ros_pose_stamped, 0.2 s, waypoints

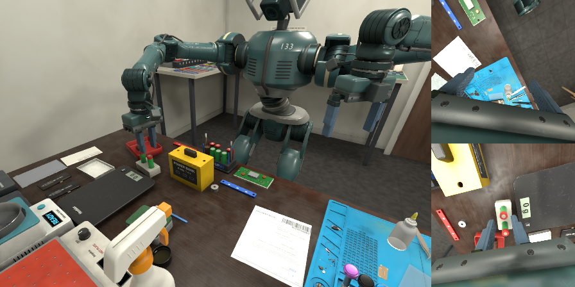R 592 -191 104, 0 -1 -100, 100 0 0, 32. L 401 323 231, 0 -1 -100, -76 65 -1, 110. Base. Camera 950 316 436, -72 -49 -48, -57 82 0
right_pose: {position: {x: 0.5923, y: -0.1914, z: 0.1042}, orientation: {x: 0.708, y: 0.707, z: -0.004, w: 0.002}}
right_gripper: {position: 0.0316}
left_pose: {position: {x: 0.4011, y: 0.3233, z: 0.2310}, orientation: {x: -0.416, y: 0.909, z: -0.003, w: 0.000}}
left_gripper: {position: 0.1100}
base: {forward: 0.0000, left: 0.0000, turn_left: 0.000}

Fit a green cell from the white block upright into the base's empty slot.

right_pose: {position: {x: 0.5934, y: -0.1905, z: 0.0812}, orientation: {x: 0.707, y: 0.707, z: -0.004, w: 0.002}}
left_pose: {position: {x: 0.4012, y: 0.3233, z: 0.2310}, orientation: {x: -0.416, y: 0.909, z: -0.003, w: 0.000}}
base: {forward: 0.0001, left: 0.0000, turn_left: 0.000}
